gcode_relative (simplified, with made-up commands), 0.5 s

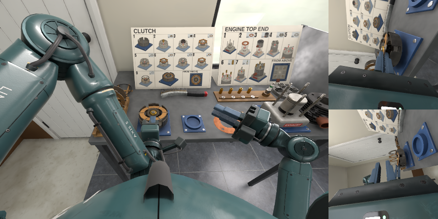R 390 -182 136, 64 77 1, 0 1 -100, 16. L 405 29 76, 97 -1 -26, -26 0 -97, 3. Base. Camera 110 -2 434, 70 -2 -72, -3 -100 0

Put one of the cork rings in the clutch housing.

T2 G91 G1 X0.0 Y0.0 Z-0.3 A0.0 B-0.3 C0.1 S8.7
